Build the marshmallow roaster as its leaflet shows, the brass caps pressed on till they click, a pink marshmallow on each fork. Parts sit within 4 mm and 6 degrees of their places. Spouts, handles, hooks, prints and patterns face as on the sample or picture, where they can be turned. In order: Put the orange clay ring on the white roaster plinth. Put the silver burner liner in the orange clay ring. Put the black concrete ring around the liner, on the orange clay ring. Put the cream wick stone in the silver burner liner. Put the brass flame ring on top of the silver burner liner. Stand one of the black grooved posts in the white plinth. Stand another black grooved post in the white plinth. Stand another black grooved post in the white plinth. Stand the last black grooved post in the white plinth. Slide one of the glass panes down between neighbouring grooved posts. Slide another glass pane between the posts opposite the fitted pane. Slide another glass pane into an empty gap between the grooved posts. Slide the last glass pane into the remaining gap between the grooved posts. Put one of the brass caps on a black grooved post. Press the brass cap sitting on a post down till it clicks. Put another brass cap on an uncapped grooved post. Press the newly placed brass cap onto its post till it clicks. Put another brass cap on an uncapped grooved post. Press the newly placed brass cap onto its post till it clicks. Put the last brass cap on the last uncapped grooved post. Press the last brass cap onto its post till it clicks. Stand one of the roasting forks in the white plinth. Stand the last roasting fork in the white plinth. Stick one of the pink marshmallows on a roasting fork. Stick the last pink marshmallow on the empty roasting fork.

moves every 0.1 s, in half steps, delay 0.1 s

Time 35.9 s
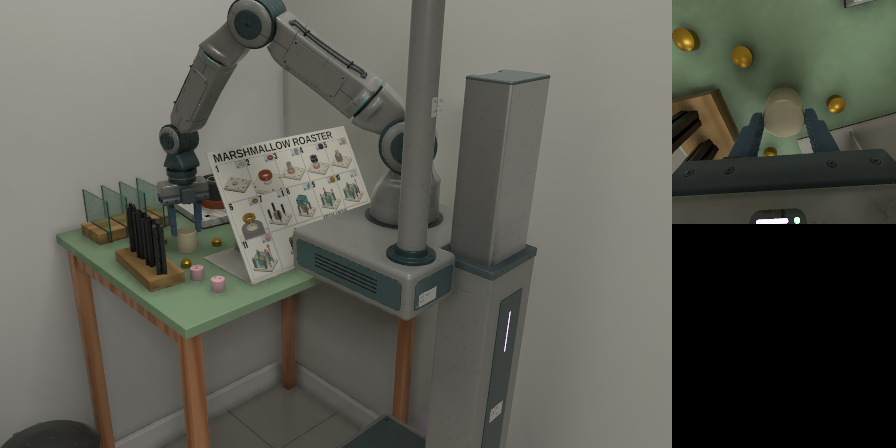C522 R414645588500600500586500551048e464520561

R501444513
R503428524
R504418547
R506416565
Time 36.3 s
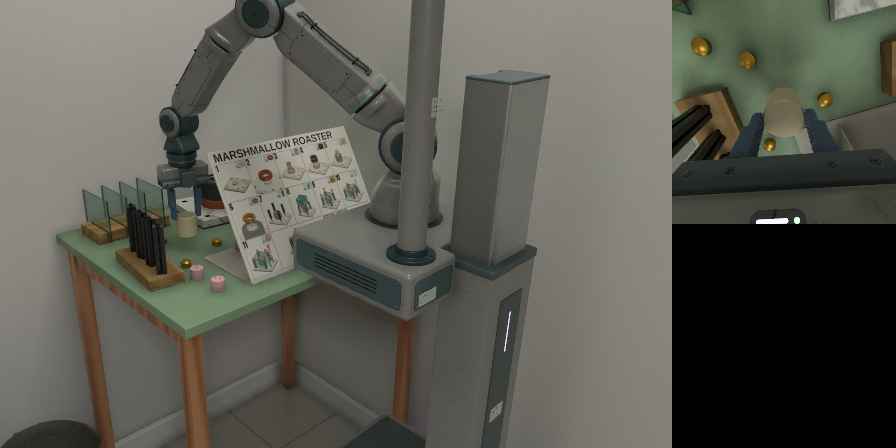C522 R414634591500600500586500551048e468515561

R508424583
R510434592
R512446598
R512456603
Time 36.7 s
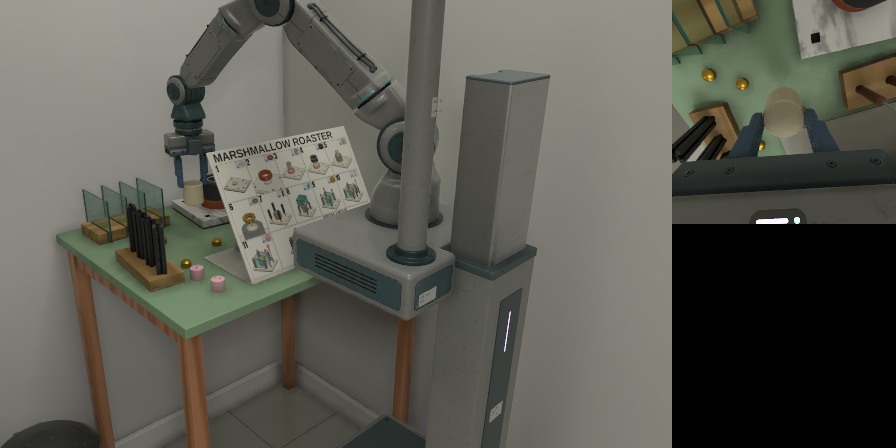C522 R416618610500600500586500551048e475509569

R511464607
R511472610
R511478610500500500500
R513484611
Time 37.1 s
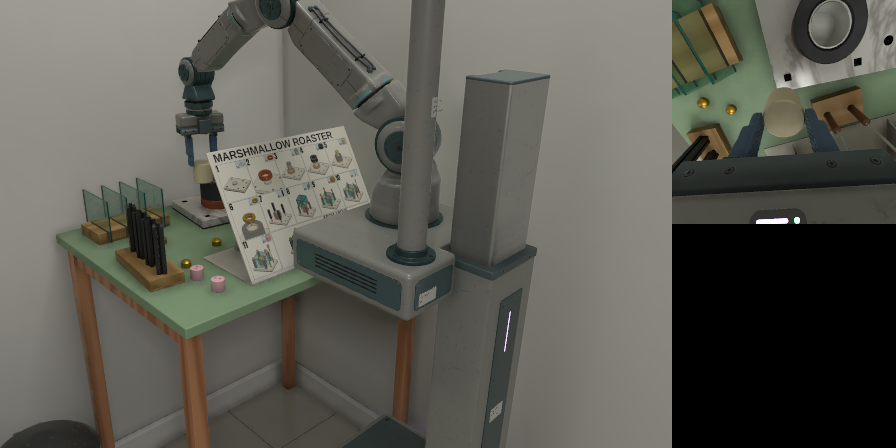C522 R418613629500600500586500551048e476511577

R513492611
R511502607
R508520583
R506538555
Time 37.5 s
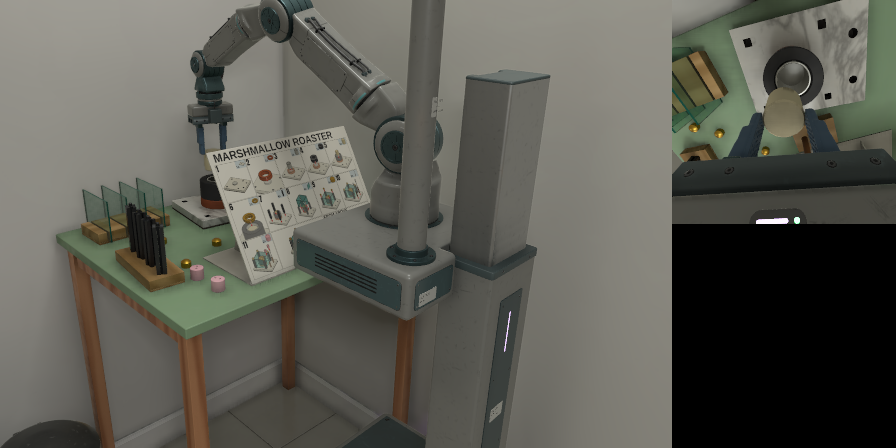C522 R421613652500600499586500551048e476522593

R503540524
R502530508
R500516500
hold
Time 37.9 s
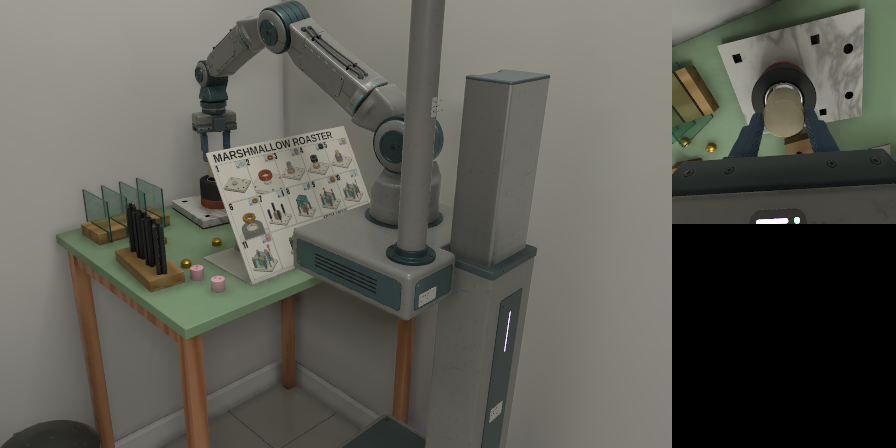C522 R421619655500600499586500551048e475526596

hold
R500498500
hold
R500500500
R500504500
R500506500
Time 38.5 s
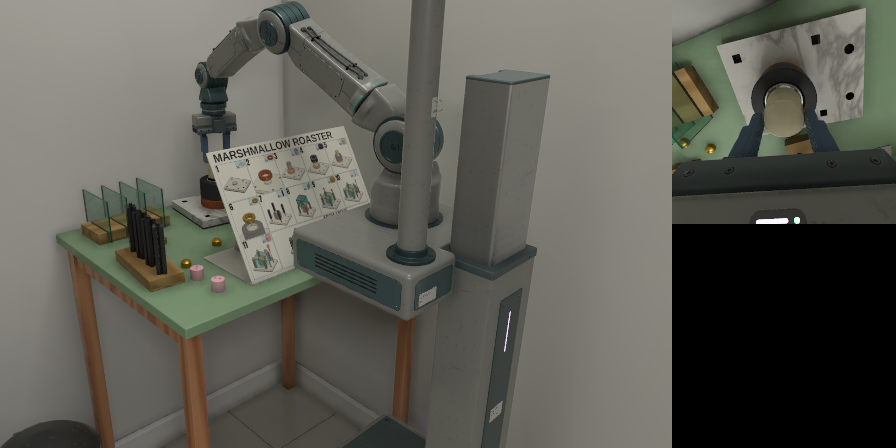C522 R421619655500600500586500551048e474526596

R500508500
R500510500
R501510498
R501510498
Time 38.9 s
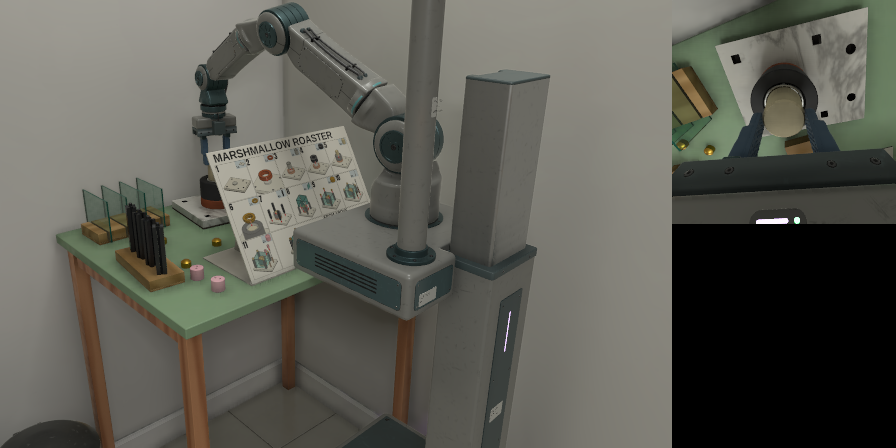C522 R421621655500600500586500551048e474527596

R500508500
R500510500
R500510500
R500510500
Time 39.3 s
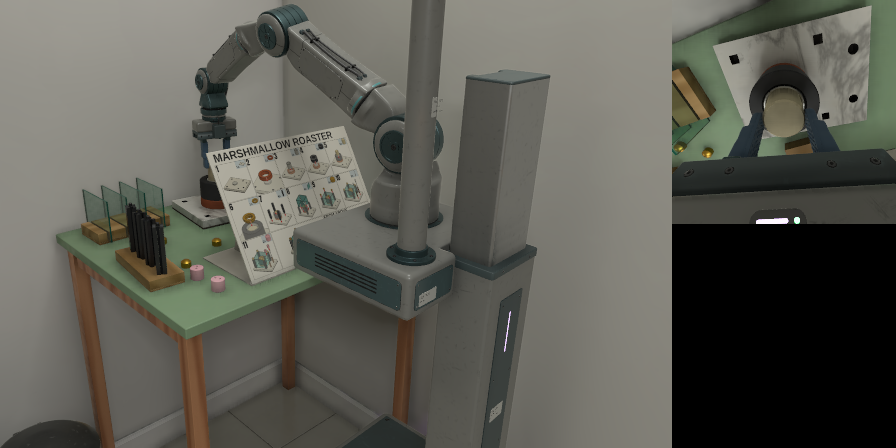C522 R421624655500600500586500551048e473528596

R500508500
R500510500
R501510498
R501510498
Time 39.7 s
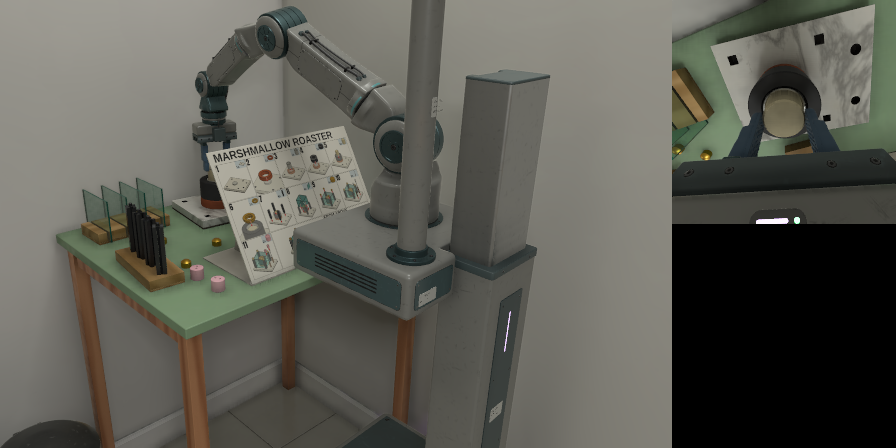C522 R421625655500600500586500551048e473529597

R500510500
R500510500e492508497
R502510501
R500508500
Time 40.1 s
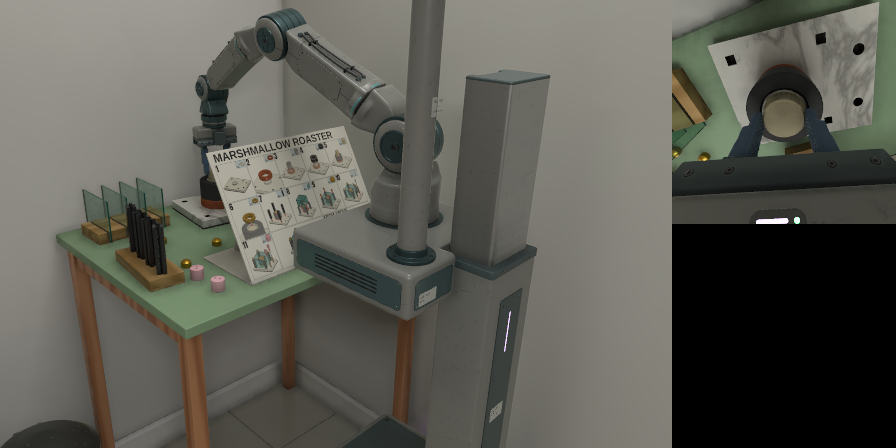C522 R421628655500600499586500551048e472530597

R500508500
R500510500
R501510498
R501508498
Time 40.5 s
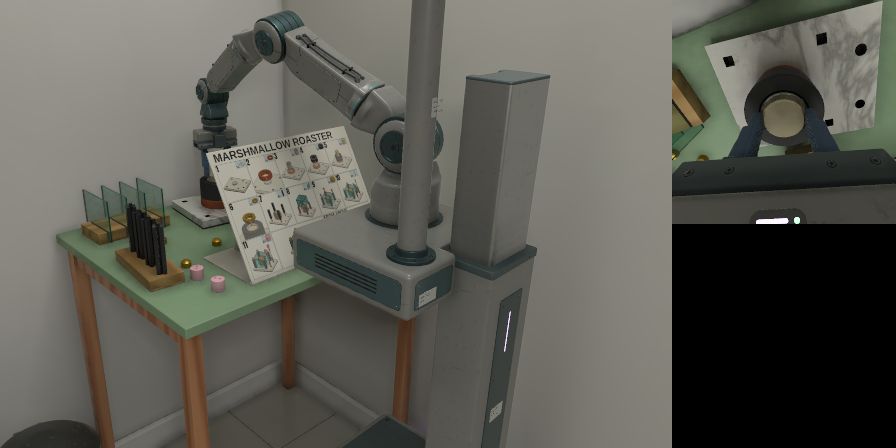C522 R421630655500600500586500551048e472531597

R500504500
R500504500500500500512
hold
R500500500
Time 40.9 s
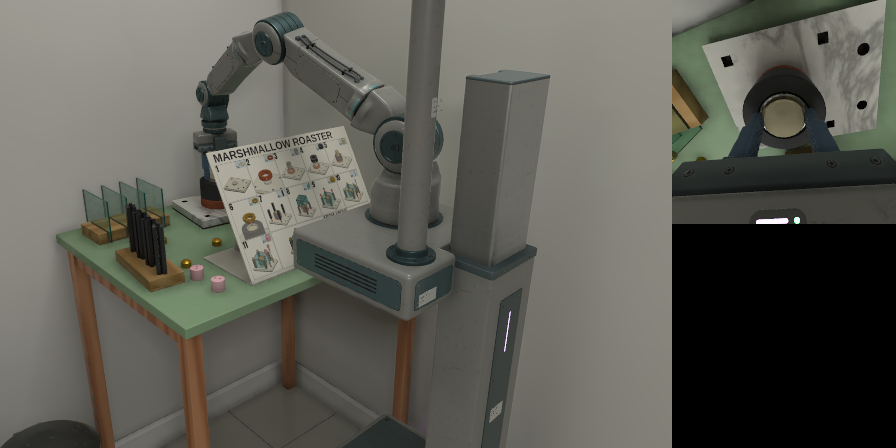C522 R421631655500600500586500551059e471532597

hold
hold
hold
R509488504498500499500
R520478509497498498500
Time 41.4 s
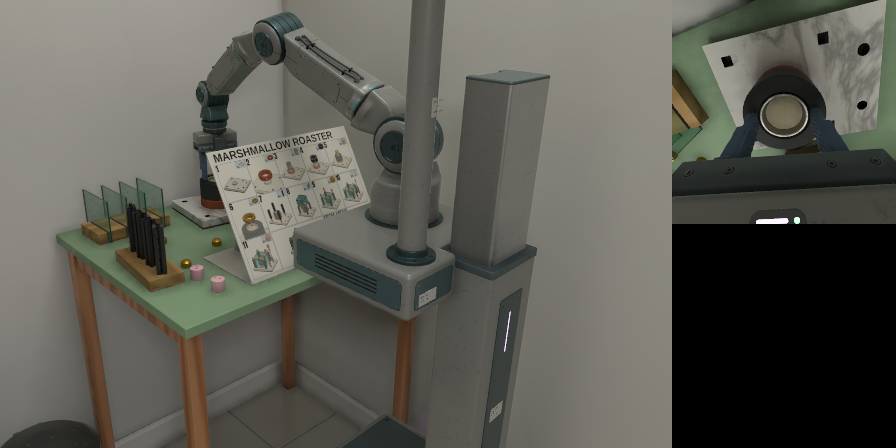C522 R421631655500600500586500551060e471532597

R545472519495496497500
R571476527492494494504
R597480533487494494500
R611484533484492491506
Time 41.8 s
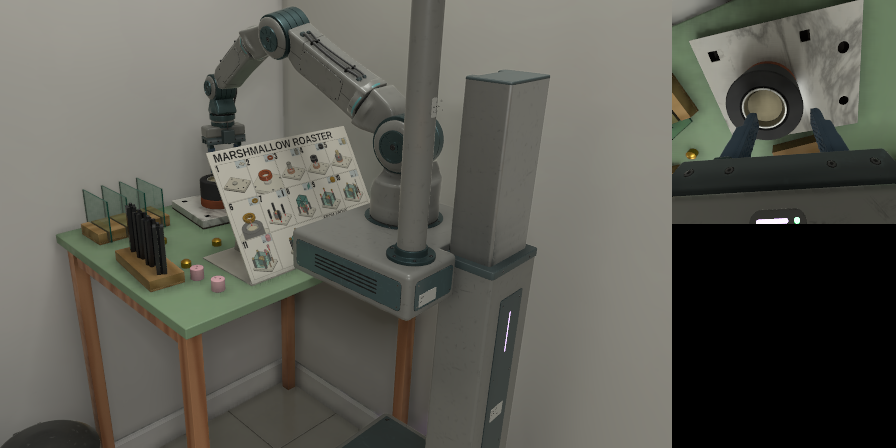C522 R431626659503600495584500554064e478527601

R619486529485490490500
R622488521484490489503
R623488512485490487500
R625490506485492487500
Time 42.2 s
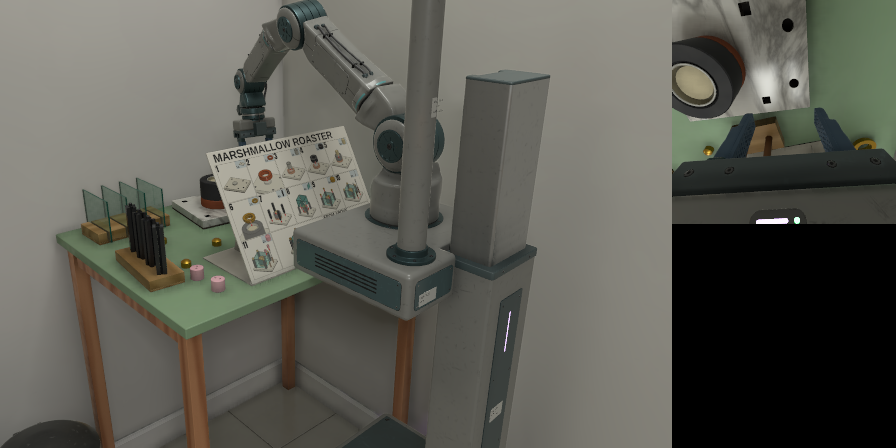C522 R455624664510598485581501559069e487523607

R625492499485490487500
R625494492485490487500
R625494482485490487500
R623494473485490487500
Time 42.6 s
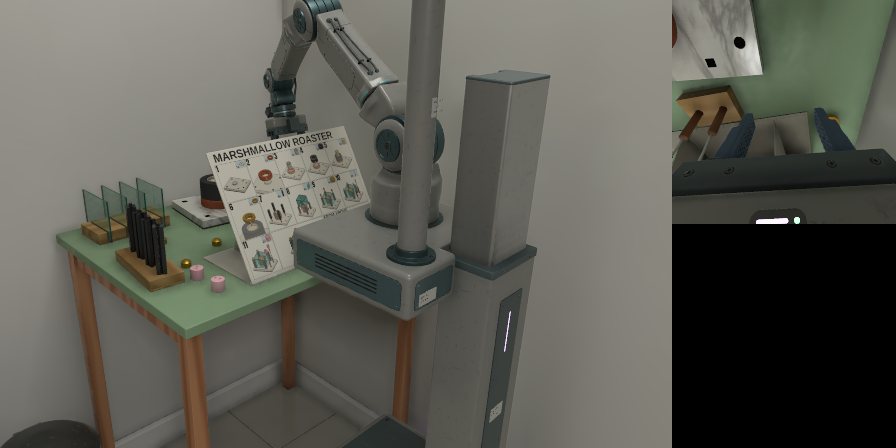C522 R477622664519595477577500564069e493520609

R620496467485492487500
R617500461486492488500e523478494
R607516457489492488500
R596536457489492488500
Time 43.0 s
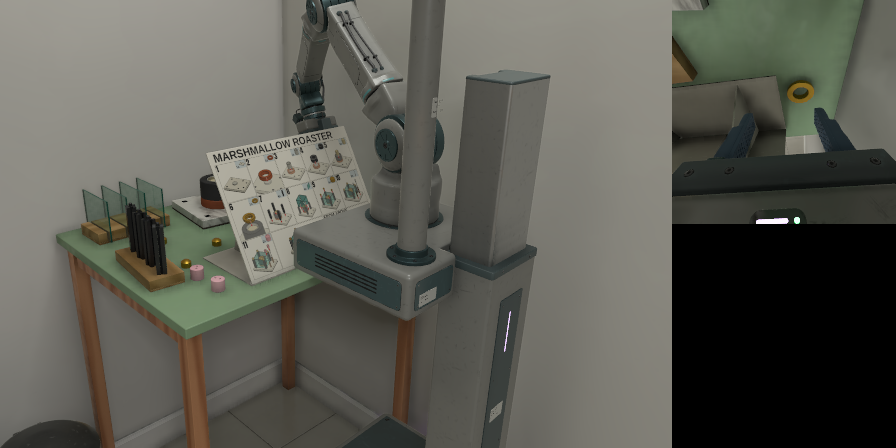C522 R503622657529590468572501569069e501514609

R573570465491494492500
R548596477495496494500
R524598487
R510582492
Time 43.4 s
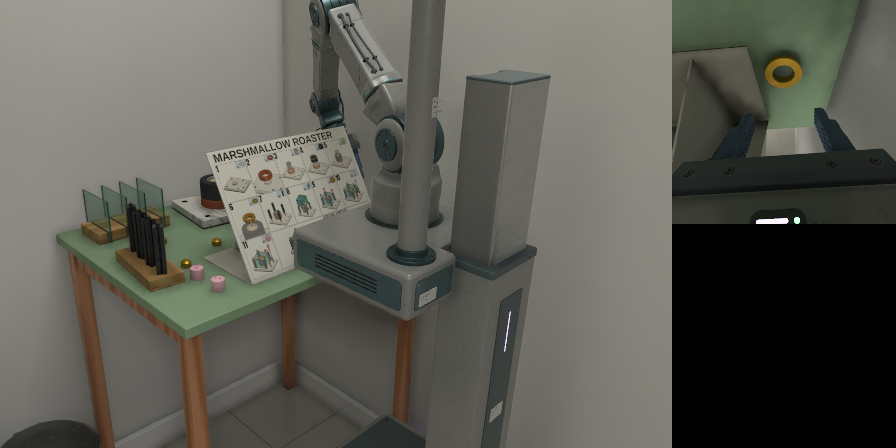C522 R516634651535587465570501571069e501518613

R504558498500500500500
R500538500
R499518502
R500506500
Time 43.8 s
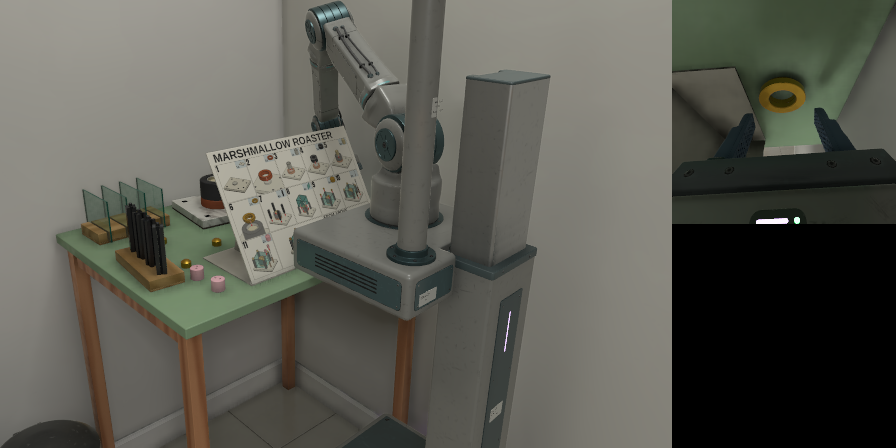C522 R517647650536587465570501572069e498526618

hold
hold
hold
R499508497
R501518496
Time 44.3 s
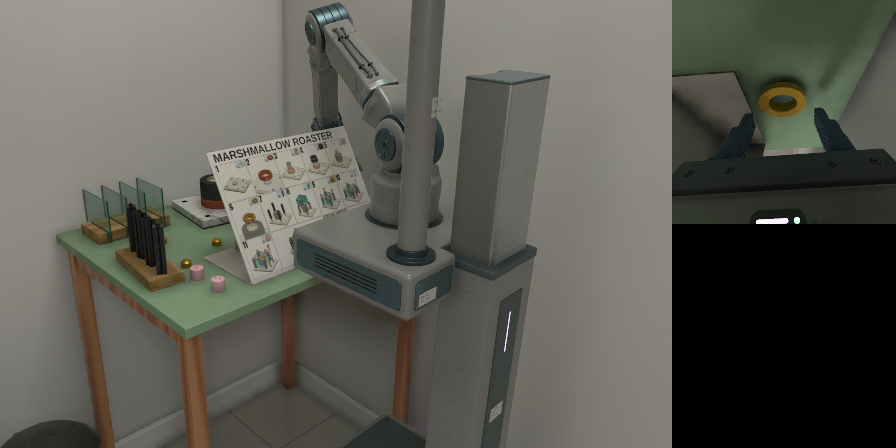C522 R517648650535587465570501572069e498527618

R502524497
R501522498
R501516498
R500510500
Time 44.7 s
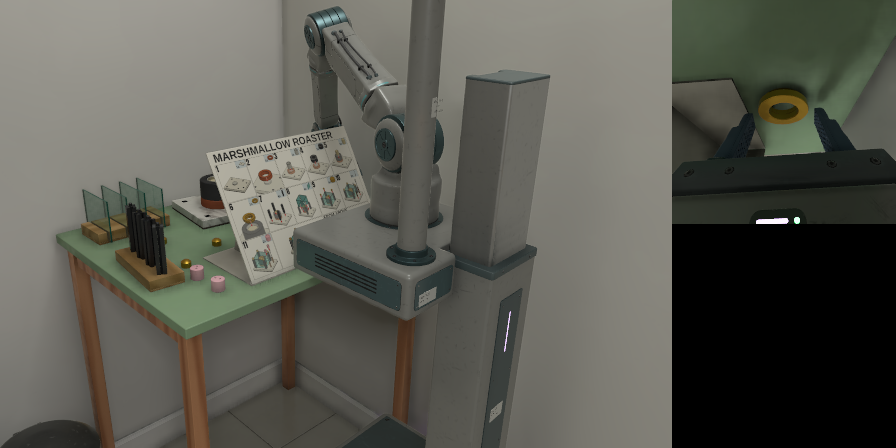C522 R518652649535587465570501572069e498530620

R500504500
R500502500
R500500500498500499460
R500500500498500499460
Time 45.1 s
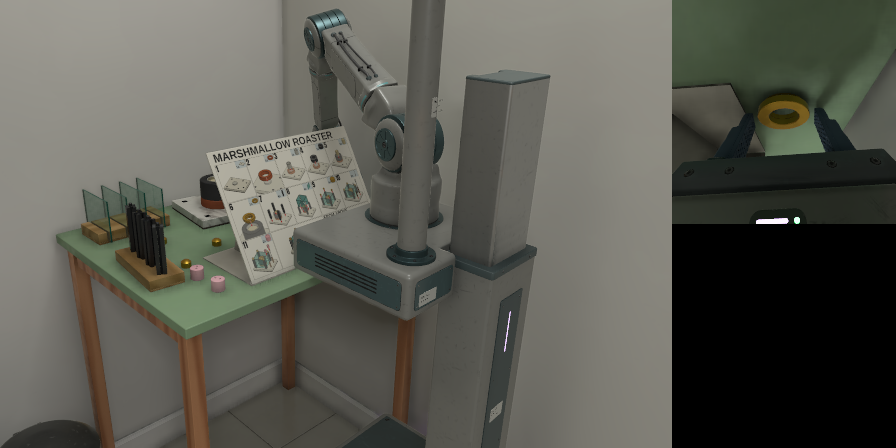C522 R518653649535587465570501572068e498531620

R500500500500500500460
R500500500500500500490
R500498500500500500490
R500484500500500500490
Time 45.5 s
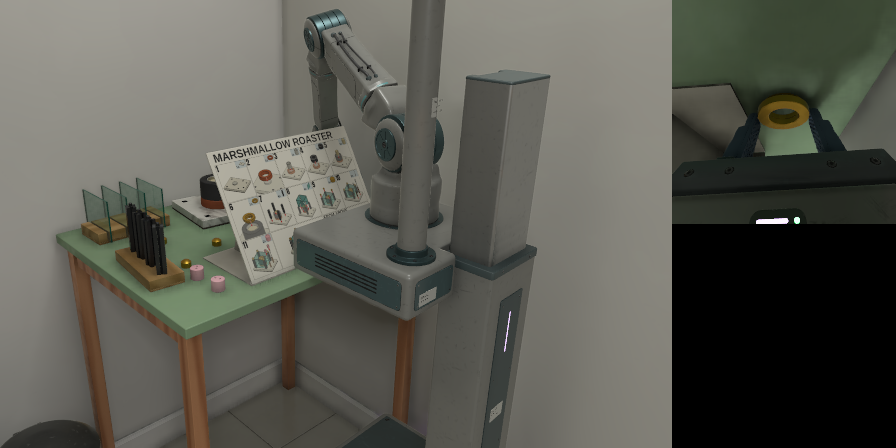C522 R518653649536586465570501572056e498531620

R500466500
R500438500
R499418502
R491400506500502500500
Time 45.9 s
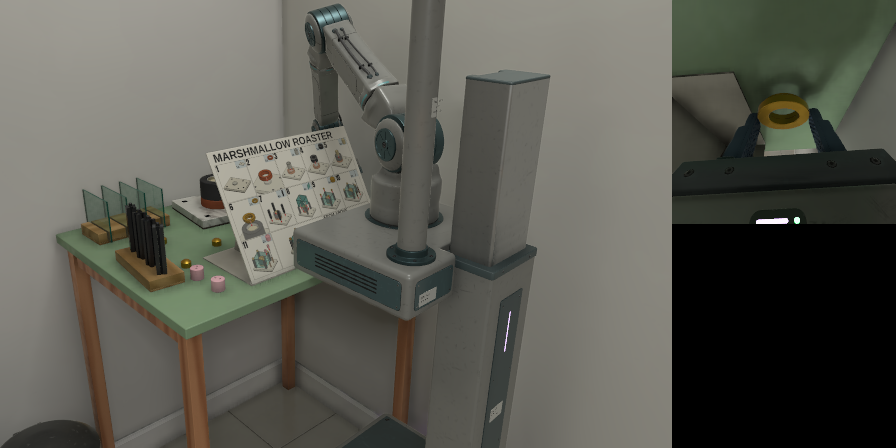C522 R518647649536586465570501572056e499526618

R480392511500506500500
R459396520498512499500
R438410530498520499500
R416432537498526499500
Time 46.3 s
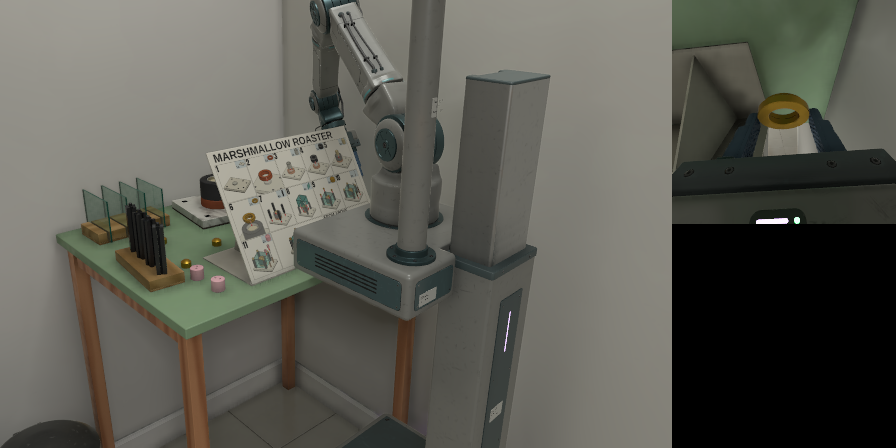C522 R514627651534587463572501569056e502515611

R402450539500530500500
R392472537500534500500
R387488534500536500500
R384500527500538500500
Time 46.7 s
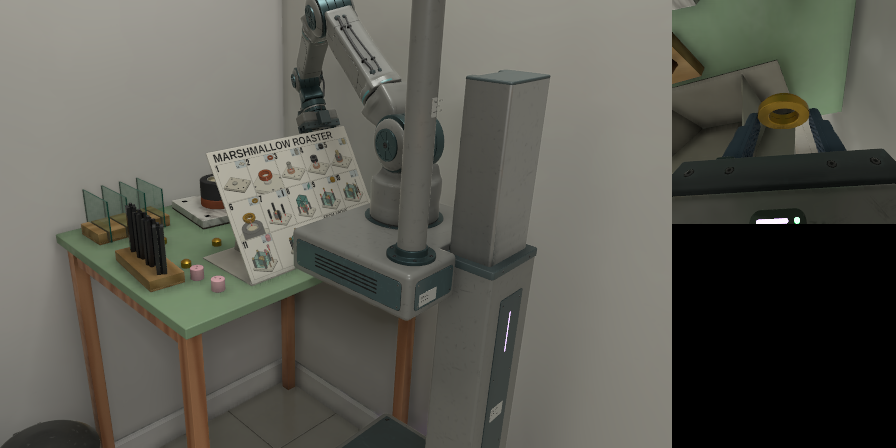C522 R492616660525586456586500550056e497522614

R381504520500538500500
R380506512500538500500
R377506505502538501500
R377508498502538501500
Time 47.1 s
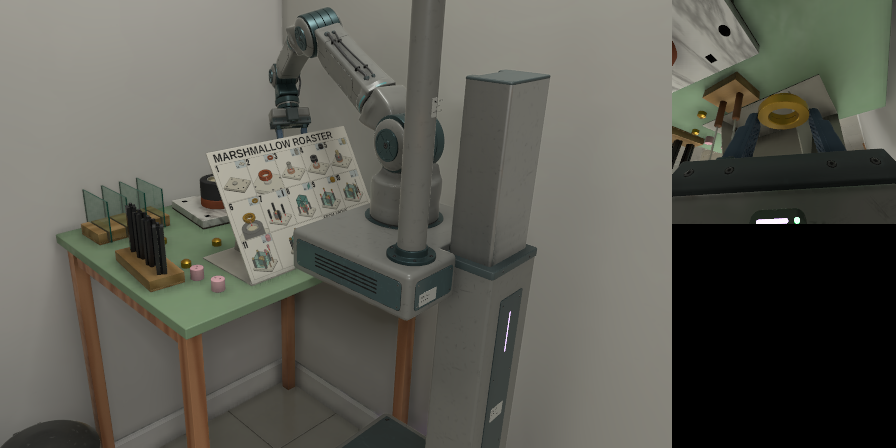C522 R472616664515586451596500529056e492531617

R378510491502538501500
R378512484499538502500
R379514477499538502500
R382518470500536500500
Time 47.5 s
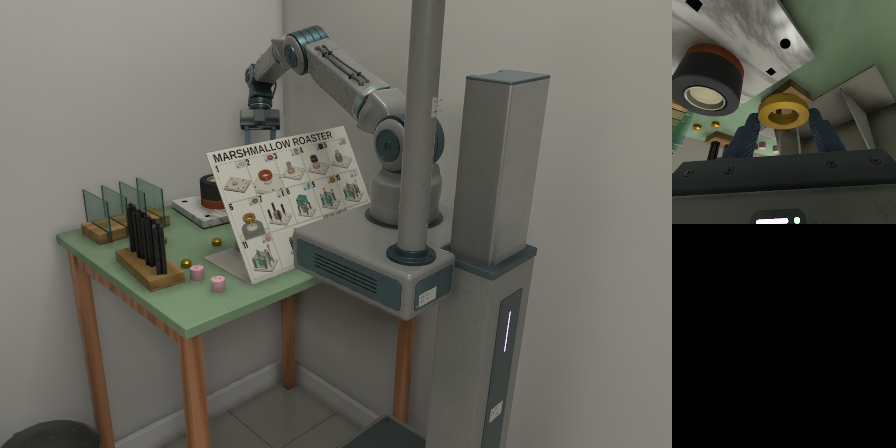C522 R447618662502586450600500504056e486541618

R387520466500534500500
R403524467502530501500
R428528474502522501500
R460530484502512501500e477518487
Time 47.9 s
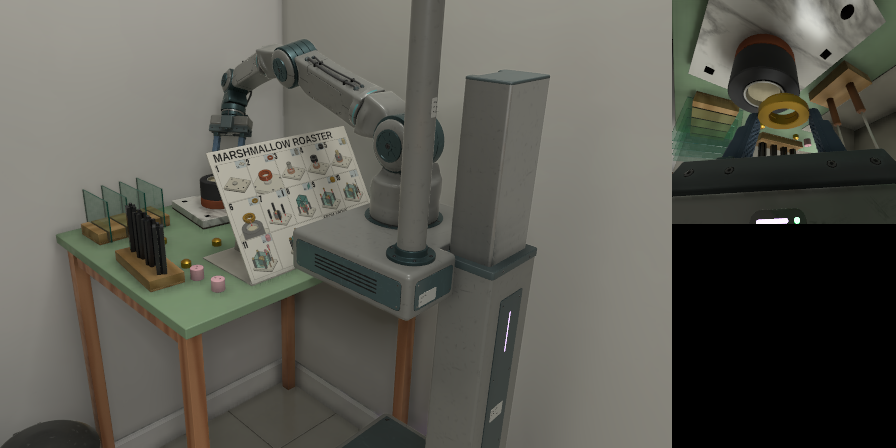C522 R425621656491586450598499481056e479548616

R485530494500506500500
R500518500
hold
R502498501
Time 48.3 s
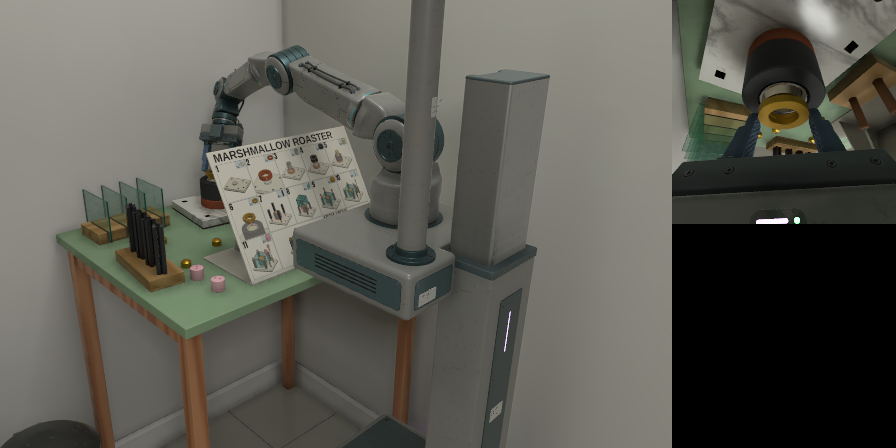C522 R420627654488586451597499475056e476551614

hold
hold
R500502500
R501506503
R501508503
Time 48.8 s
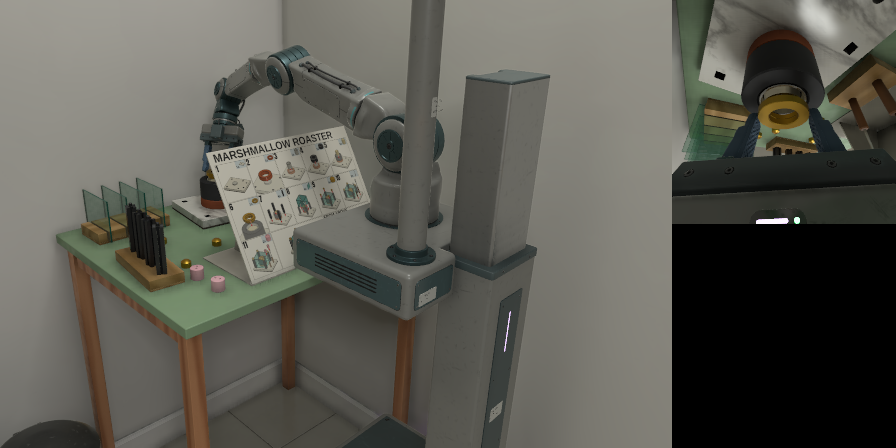C522 R420627654488586451597500475056e476551614

R502508501
R500508500
R500508500
R500506500
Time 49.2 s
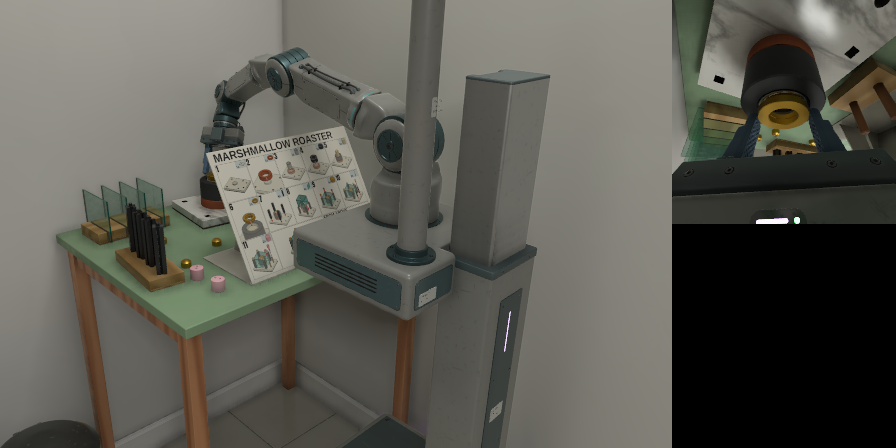C522 R420629654488586451597500475056e476553615

R500502500
R501502498500500500513
hold
hold
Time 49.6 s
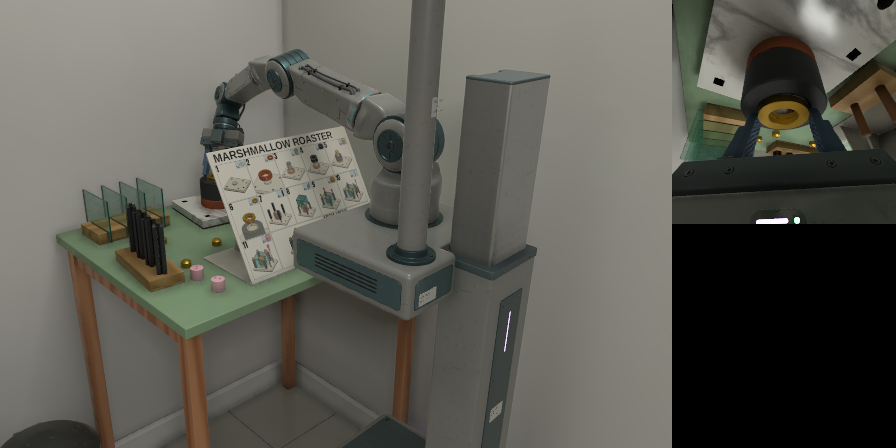C522 R420630654488586451597500475062e476553615

R500500500
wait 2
R500484500
R498466496500498500500
R494448481504494501500
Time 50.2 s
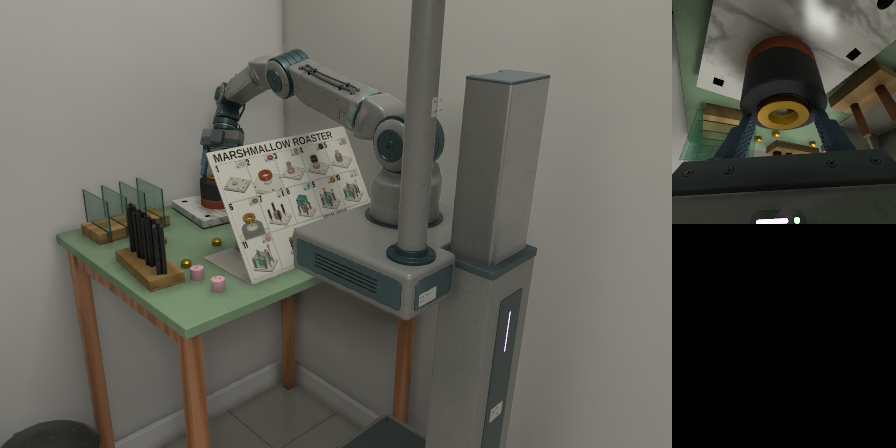C522 R420629654488586451597499475069e476552614

R486440461507490500491
R475440434511484498500
R469448415515480496485
R465458403517476497500
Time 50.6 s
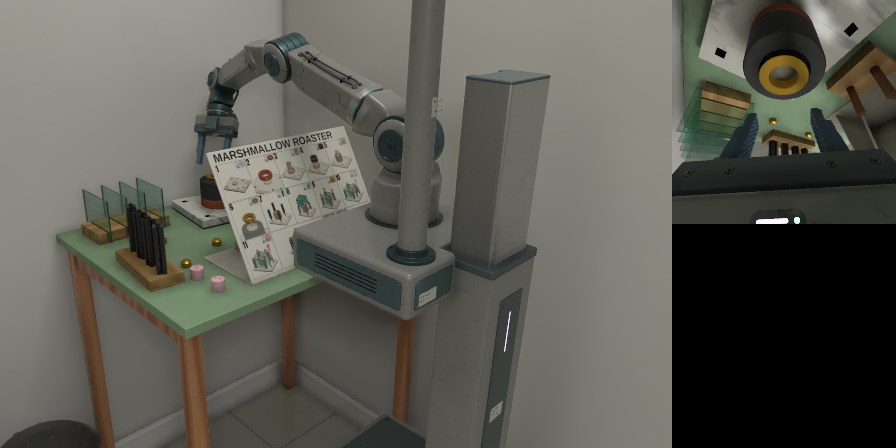C522 R418619647491589454598500481060e474541608

R463464399518476498491
R462472401518474498500
R460478399519474501492
R458484398519474501500
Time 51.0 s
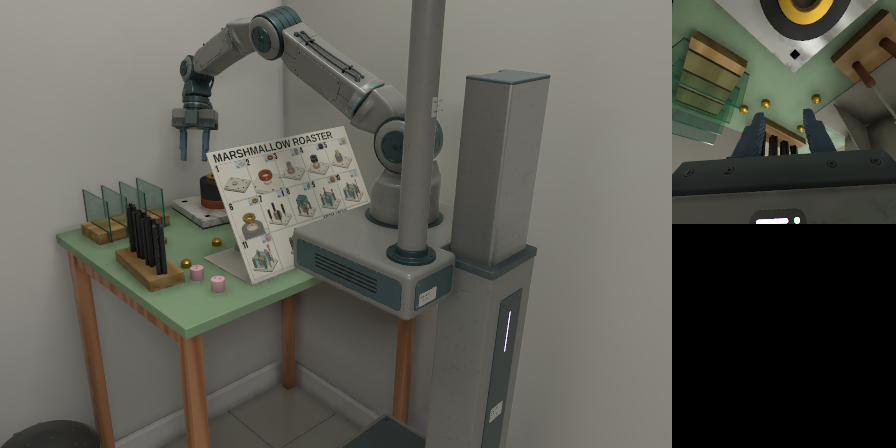C522 R410611625500594466600500501035e469525586

R460486397519474501500
R458490396519474501500
R458492396519474504500
R457496397518474505500
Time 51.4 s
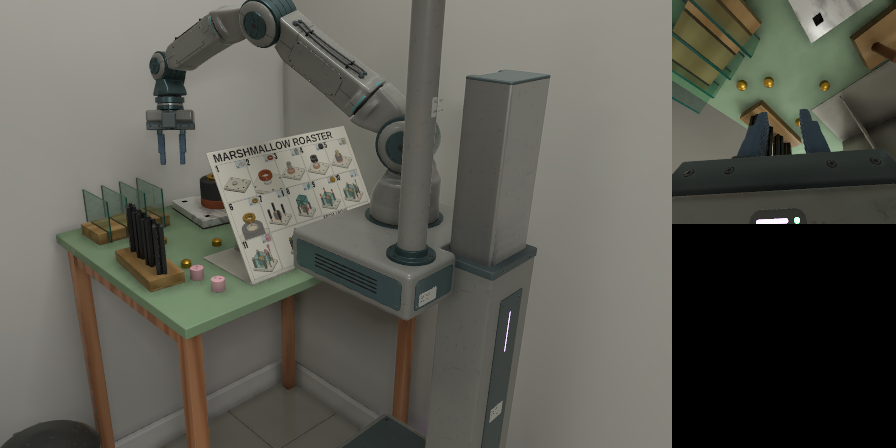C522 R402609607504597478599500517035e468520574

R457498397518474505500
R456506399518474505500
R457512400517476507500
R464520415514480507500e489506434
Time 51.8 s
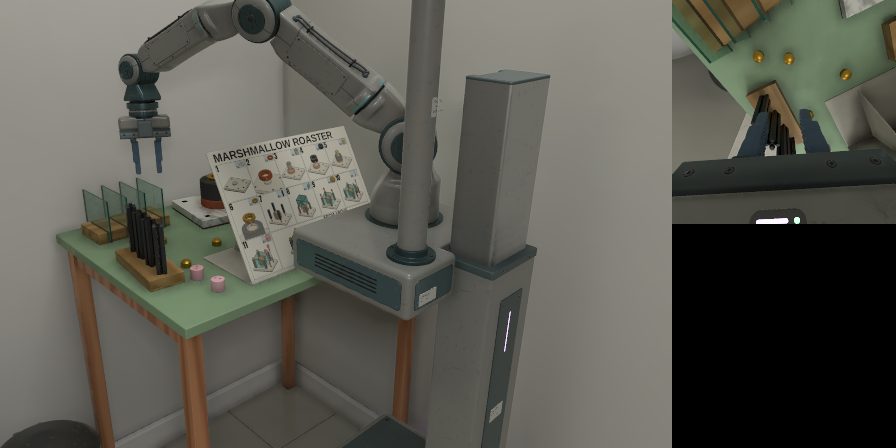C522 R393609584503600493593500536035e466517556

R472526435511484505500e489510449
R485528463
R493526485502496501500
R500518500
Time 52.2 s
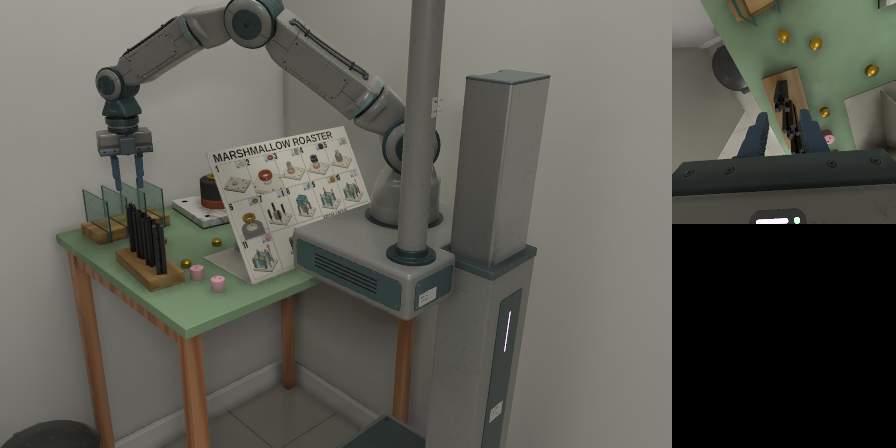C522 R388614572500600500589500545035e464519549

hold
R500500500
hold
hold
R502500501
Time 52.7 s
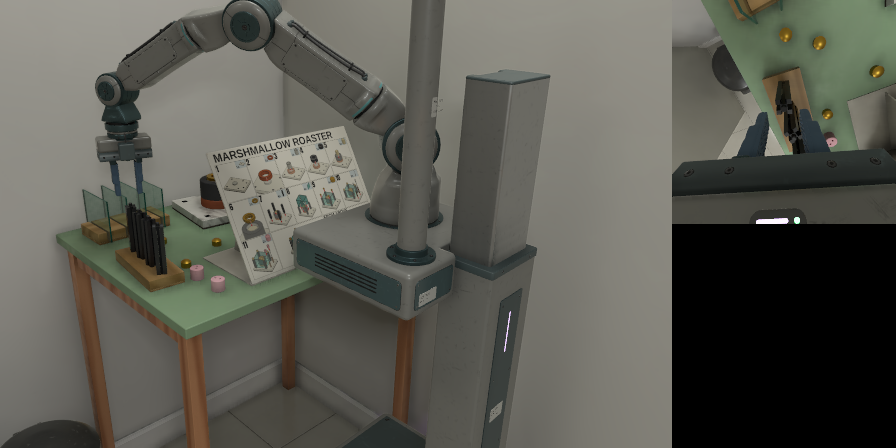C522 R388615572500600499589500545035e463519549

R506500499 B502500502
R511500498 B505500505
R513500495500502500500 B509500508
R516500494 B511500510
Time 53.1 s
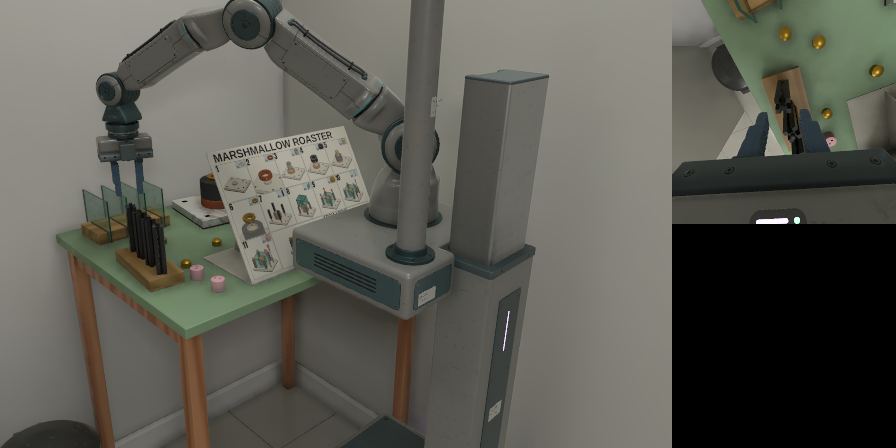C522 R388616572500600499589500546035e463518549

R519498494500502500500 B513500512
R524498497500502500500 B515500513
R527500500500504500500 B516500514
R528500503500504500500 B516500515
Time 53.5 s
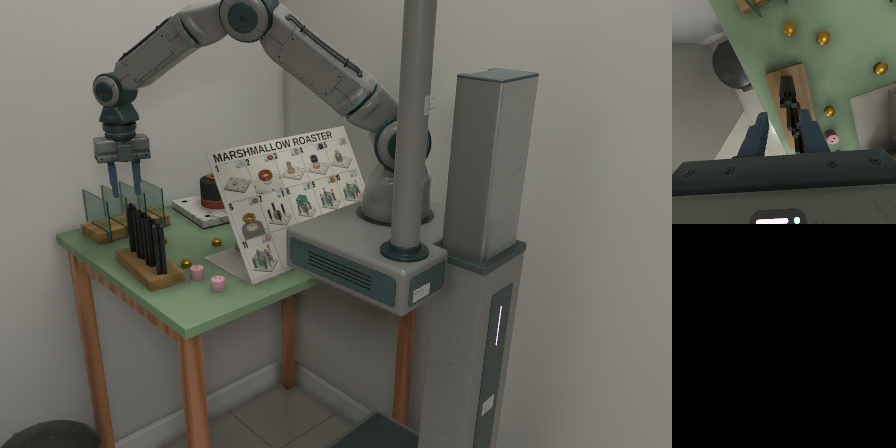C522 R387615569500600499588500547035e462516549

R529500505500506500500 B516500515
R531498506 B516500514
R528500510500506500500 B515500512
R524500514500506500500 B513500511
